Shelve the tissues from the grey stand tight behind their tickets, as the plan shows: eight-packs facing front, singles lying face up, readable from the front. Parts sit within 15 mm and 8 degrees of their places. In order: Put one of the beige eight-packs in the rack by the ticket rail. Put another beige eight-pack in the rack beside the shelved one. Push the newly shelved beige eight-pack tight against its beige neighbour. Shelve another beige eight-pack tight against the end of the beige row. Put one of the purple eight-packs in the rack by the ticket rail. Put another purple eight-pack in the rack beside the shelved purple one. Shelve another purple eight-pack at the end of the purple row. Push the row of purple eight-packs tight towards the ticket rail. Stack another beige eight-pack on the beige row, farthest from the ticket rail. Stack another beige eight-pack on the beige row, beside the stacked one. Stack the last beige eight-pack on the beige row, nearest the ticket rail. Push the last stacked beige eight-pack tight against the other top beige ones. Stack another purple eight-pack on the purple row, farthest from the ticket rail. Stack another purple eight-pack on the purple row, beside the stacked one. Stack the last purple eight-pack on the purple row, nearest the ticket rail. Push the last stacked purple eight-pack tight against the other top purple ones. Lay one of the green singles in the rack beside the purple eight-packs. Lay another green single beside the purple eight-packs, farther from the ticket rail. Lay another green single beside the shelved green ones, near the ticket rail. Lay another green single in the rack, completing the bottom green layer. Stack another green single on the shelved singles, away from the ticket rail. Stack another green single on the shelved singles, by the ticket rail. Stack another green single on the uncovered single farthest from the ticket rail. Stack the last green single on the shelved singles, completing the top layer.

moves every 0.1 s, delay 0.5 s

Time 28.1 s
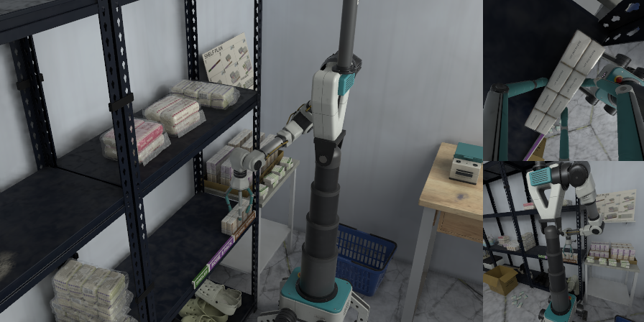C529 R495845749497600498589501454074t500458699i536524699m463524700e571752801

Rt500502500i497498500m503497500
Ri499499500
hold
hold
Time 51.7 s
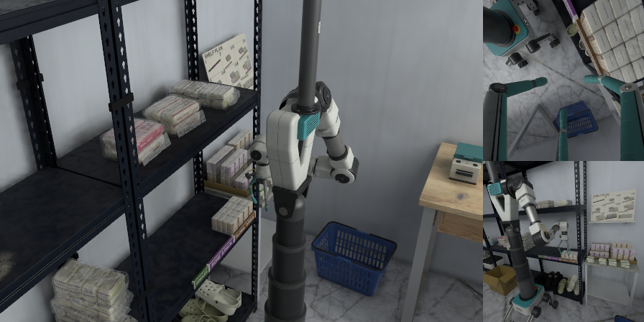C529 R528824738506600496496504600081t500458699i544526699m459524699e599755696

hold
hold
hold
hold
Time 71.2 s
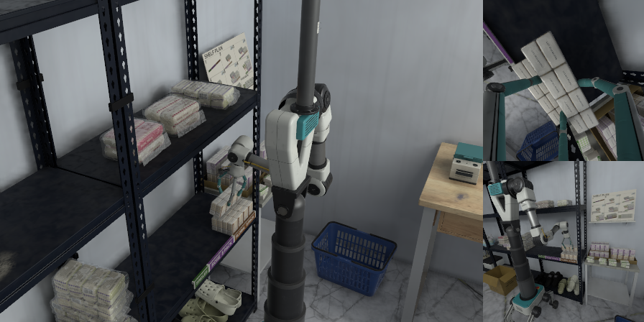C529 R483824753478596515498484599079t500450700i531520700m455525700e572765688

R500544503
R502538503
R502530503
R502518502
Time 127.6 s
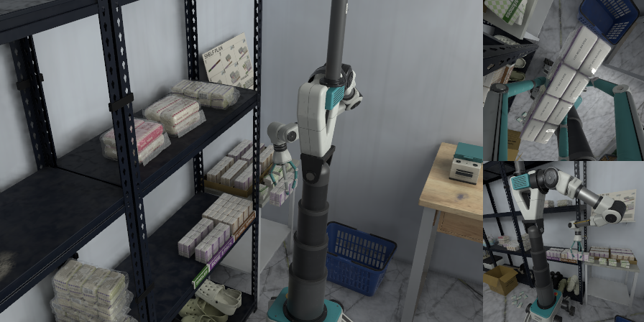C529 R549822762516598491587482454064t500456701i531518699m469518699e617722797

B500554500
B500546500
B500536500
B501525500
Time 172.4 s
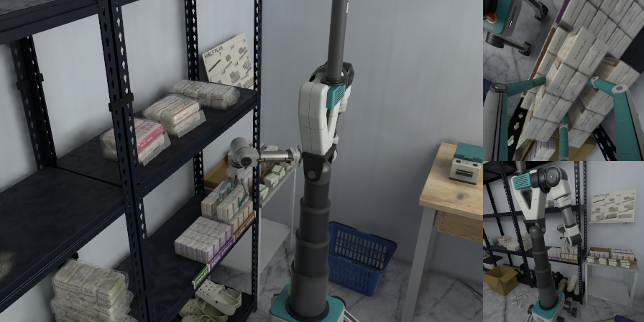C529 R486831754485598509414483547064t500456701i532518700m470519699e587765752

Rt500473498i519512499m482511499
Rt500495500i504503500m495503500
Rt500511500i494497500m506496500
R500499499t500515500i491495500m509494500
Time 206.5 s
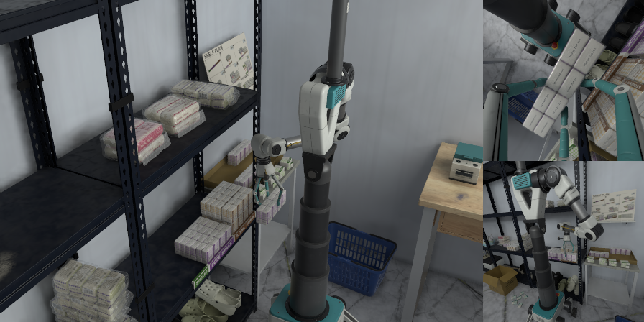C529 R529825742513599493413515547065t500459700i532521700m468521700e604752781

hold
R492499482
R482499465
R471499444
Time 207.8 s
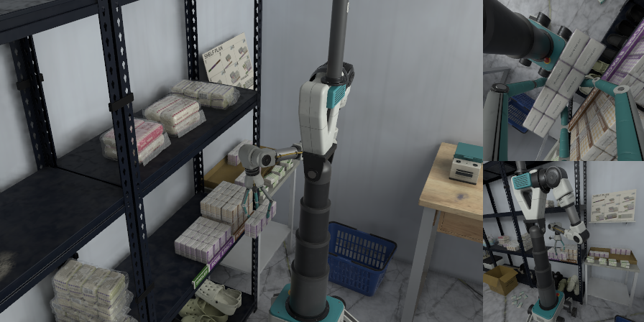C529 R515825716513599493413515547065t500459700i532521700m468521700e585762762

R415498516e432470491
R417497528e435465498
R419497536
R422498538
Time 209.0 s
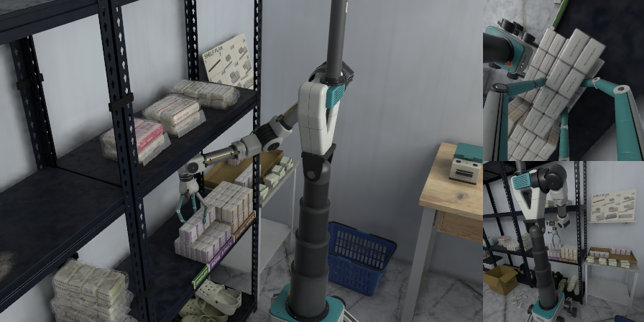C529 R446826711514599494413515547065t500459700i532521700m468521700e525741738

R501500500
hold
Rt500491500i509505500m493504500
Rt500485500i516510500m488507500
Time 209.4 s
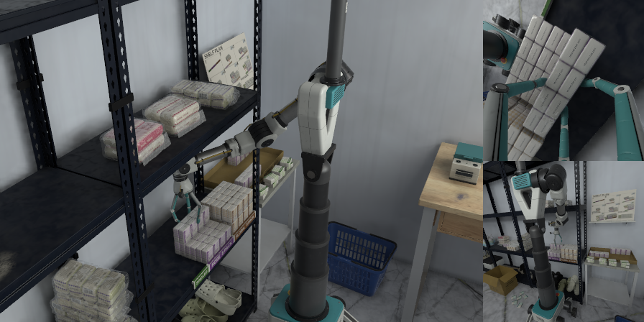C529 R441829715513599494413515546065t500459700i532521700m468521700e520736736

Rt500481499i519512499m483510499
Rt500493500i510506499m492505500
Rt500506500i497497500m502498500
Rt500510500i492493500m506495500
Rt500507500i493494500
Rt500504500m502498500
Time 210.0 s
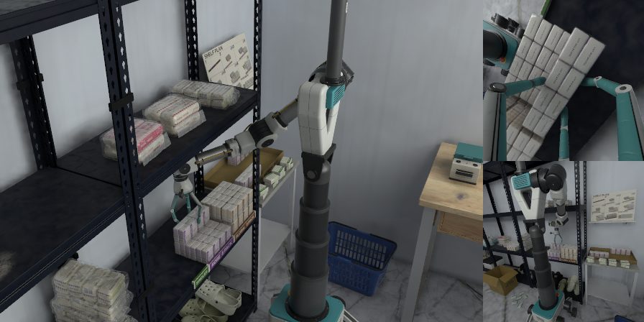C529 R441830716513599494413514547080t500451700i539525700m463524700e520737736

hold
hold
hold
Ri499499500
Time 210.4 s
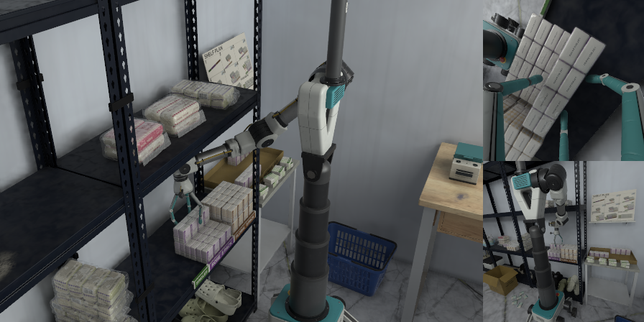C529 R441830716513599494413514547088t500449699i544527699m458526699e520737736

hold
R500499498
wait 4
R501485499
R501471499
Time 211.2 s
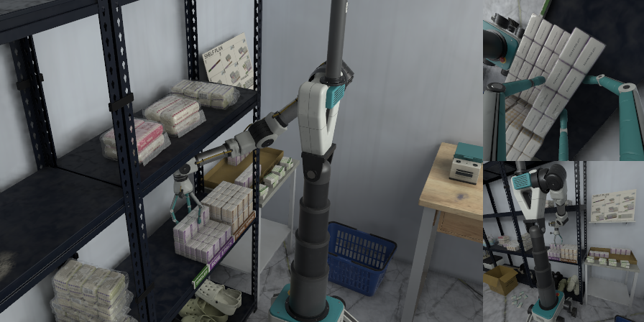C529 R441830716513599494413514547081t500453699i541524699m460524699e520737736

R503462498
R506462497
R515472492e511510514
R526484486501500500500e520517512
R543495477501500501500
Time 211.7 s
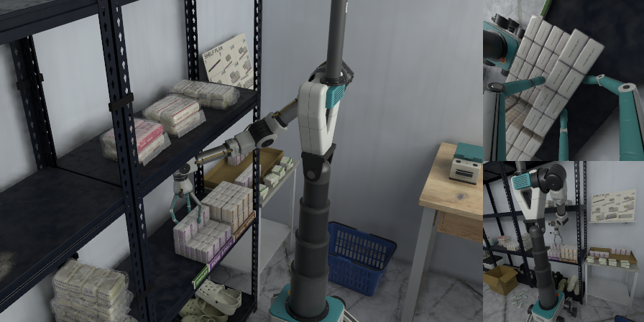C529 R441828715513599494413514547081t500453699i541524699m460524699e520736736

R556502470
R567505465501500502500
R571507463501500502500
R573507462502500503500e556533499
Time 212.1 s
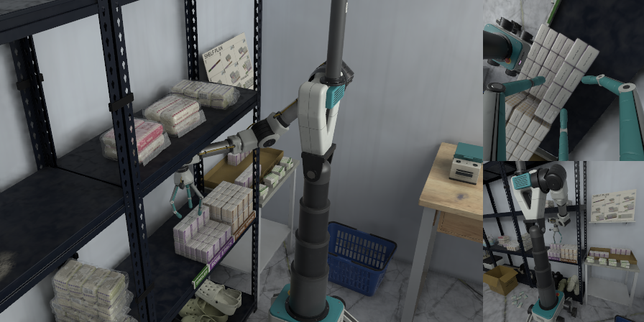C529 R443818714512599494413514547081t500453699i541524699m460524699e523739741

R573507461502500503500e555528497
R573507460502500503500e554525496
R571507462501500502500
R562506466501500502500
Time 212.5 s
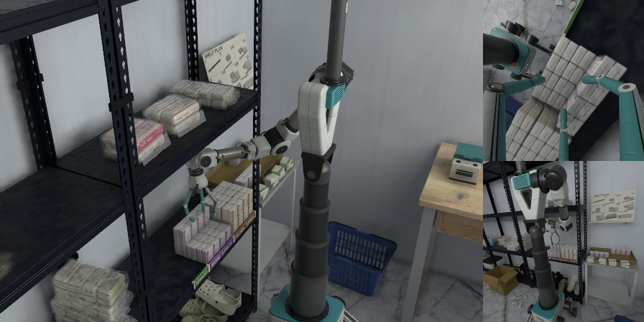C529 R460818705510599495412511547081t500453699i541524699m460524699e535749743

R550505473
R532503482
hold
hold
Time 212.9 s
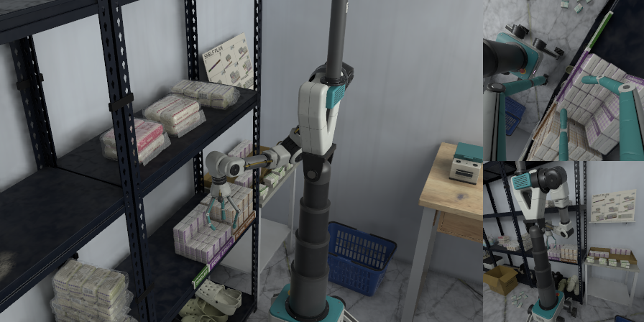C529 R482821694506600497412507547081t500453699i541524699m460524699e553759743

hold
hold
hold
hold
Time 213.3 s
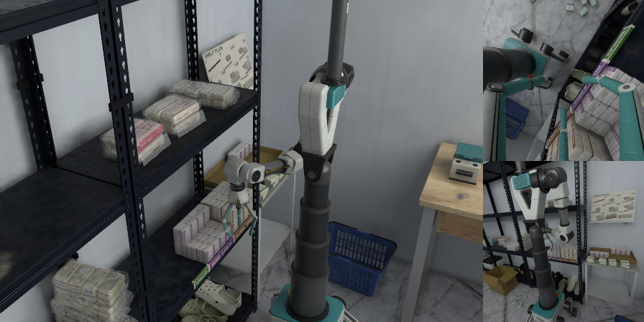C529 R497822686504600498412505547081t500453699i541524699m460524699e566763740

B500494500
B500482500
B500468500
B501456501
B501447501
B501440501
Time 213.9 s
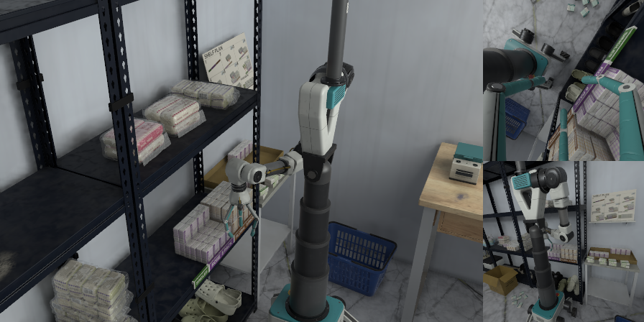C529 R498822685505600498412505547081t500453699i541524699m460524699e567764740

B500436500
B500436500
B501439501
B501443501
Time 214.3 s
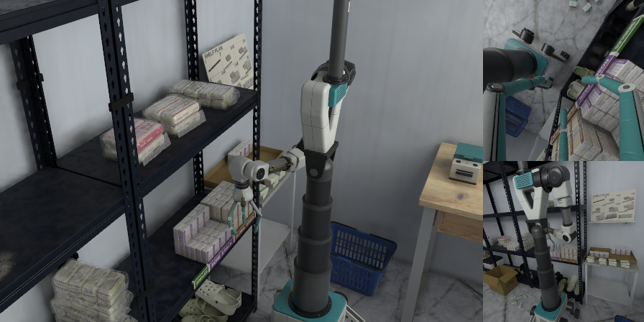C529 R501823692505600499412505547081t500453699i541524699m460524699e573764751

B500450501
B500459500
B500470500
B500483500
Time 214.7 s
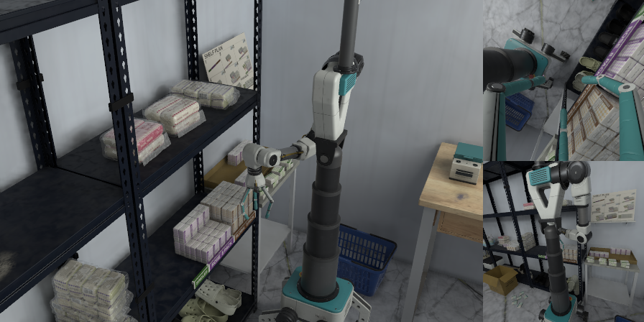C529 R516822720505600498412505547081t500453699i541524699m460524699e585764775

hold
hold
hold
hold
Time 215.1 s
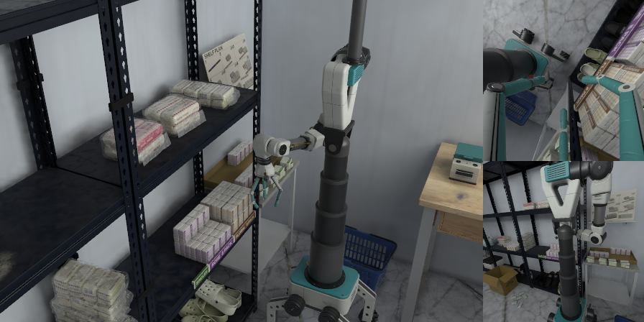C529 R525822737505600497412505546081t500453699i541524699m460524699e594764793

hold
hold
hold
hold
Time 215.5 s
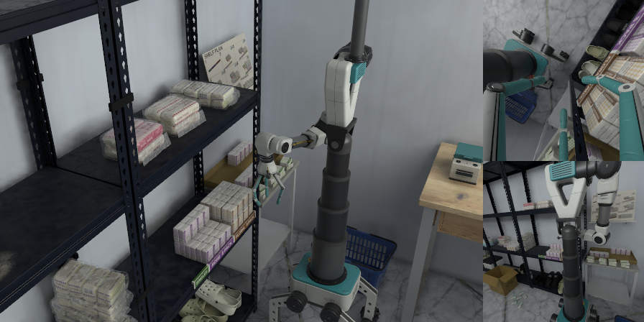C529 R527822742505600498412505547081t500453699i541524699m460524699e595764796

hold
hold
R509500515t500495500i504502500m495502500
R518500532t500490500i509505500m491505500
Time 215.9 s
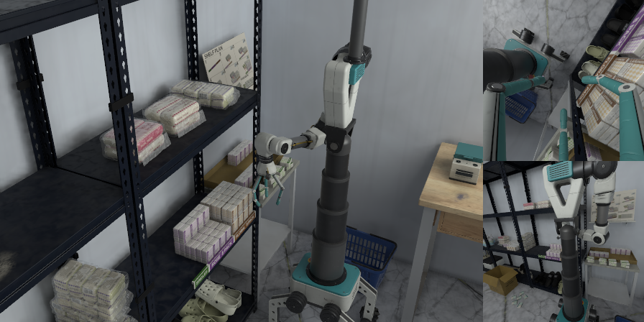C529 R527822742505600498412505547081t500453699i541524699m460524699e596764797

R529501553501500501500m492504500
R536501565e546496555
R540502573501500502500
R541501576
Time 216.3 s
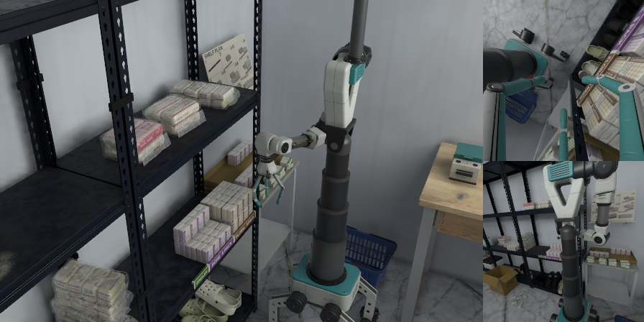C529 R528822742505600498412505547081t500453699i541524699m460524699e596764797

R542501576501500502500
R542501576
R542501576e557466560
R541501576501500501500e556460559
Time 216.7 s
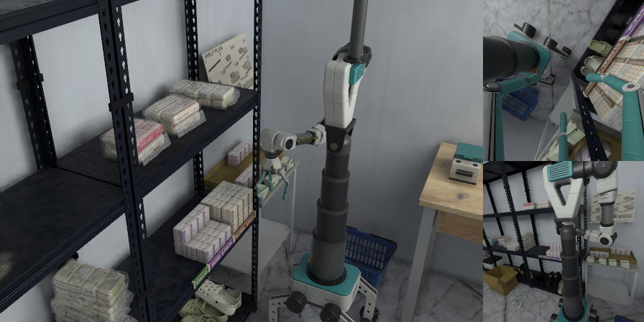C529 R533823752504600498412505547100t500444699i549528699m451528700e606764808

R541501577501500502500e555453558
R542501577e554447554
R542500577e551441552
R541500577e546436548
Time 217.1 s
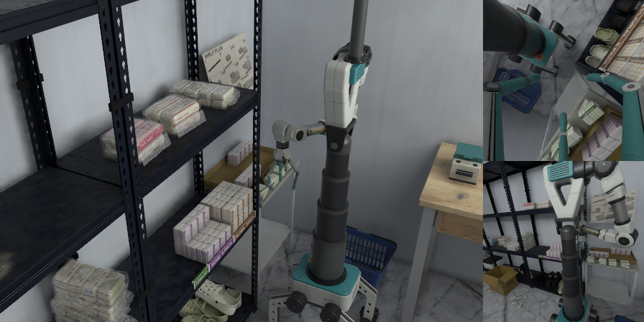C529 R548824779502600498412503547100t500443699i549528699m451528699e624759826

R539500577e540432545
R537500578501499500500
R528500581
R517501583
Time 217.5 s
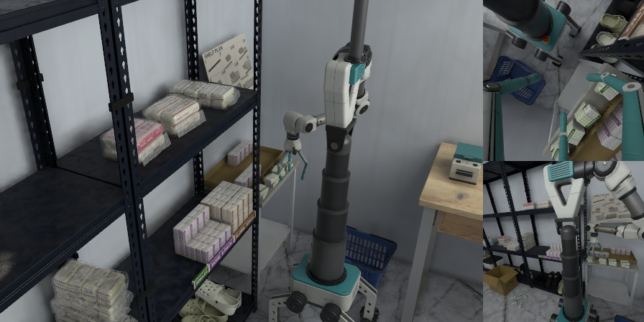C529 R559825800501600499412501547100t500443699i549528699m451528699e642746844

R499501583
R481501579
R461501571501500502500
R446501562503500504500
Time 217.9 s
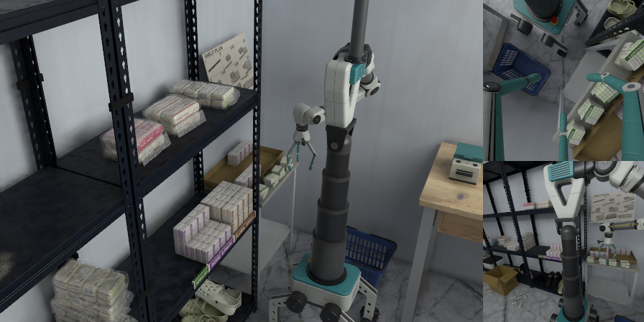C529 R573825828500600499412500547101t500443699i549528699m451528699e655726858

R435501552504500508500
R429501545506500511500
R426501541507500513500
R426501539508500515500
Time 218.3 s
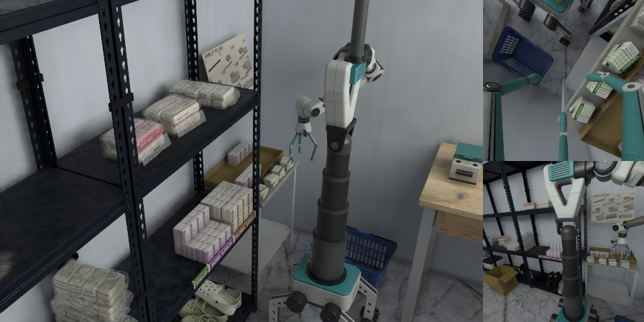C529 R576826853500600500411500546101t500443699i549528699m451528699e657713866

R425502538509500516500
R426502537509501517500e462524490
R425502537509501517500
R425502537509500517500
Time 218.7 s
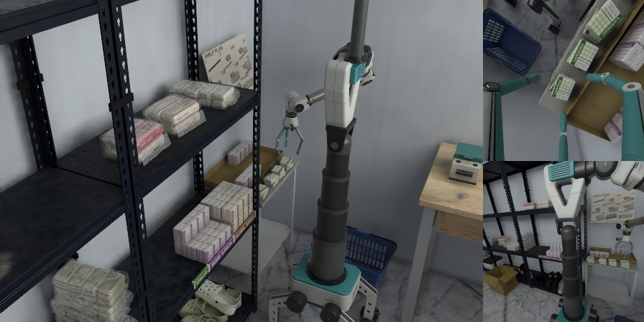C529 R557827872494600502411493546101t500443699i549528699m451528699e647720865

R425502538509500516500
R427502537509500515500
R436501532507500512500
R448501525506500509500
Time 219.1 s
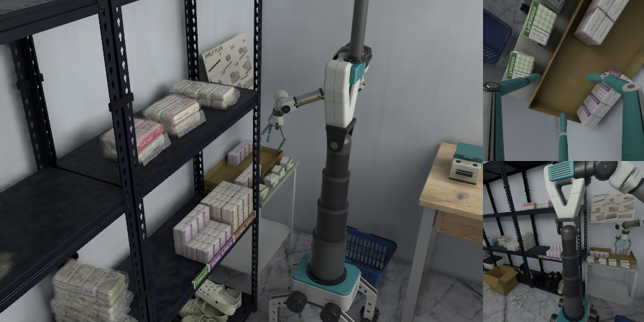C529 R536828884480598509413478545101t500443699i549528699m451528699e635729862

R467500516
R483499508
hold
hold
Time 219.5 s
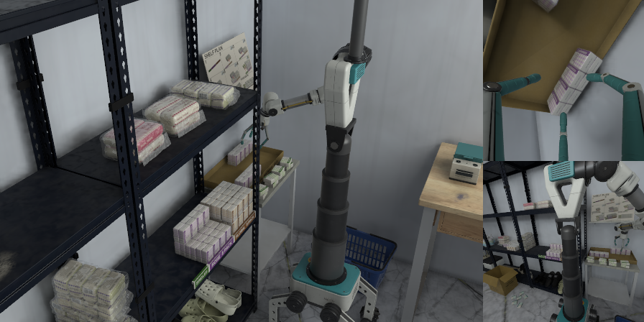C529 R509829899463591519419458542101t500443699i549528699m451528699e619736859

hold
hold
R502510498500500501500
R503521498
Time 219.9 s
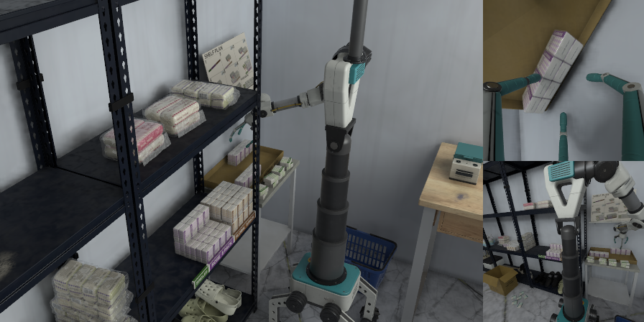C529 R495829905456587522423451540101t500443699i549528699m451528699e608738855

R503530498
R502533499
R501533499
R501531498
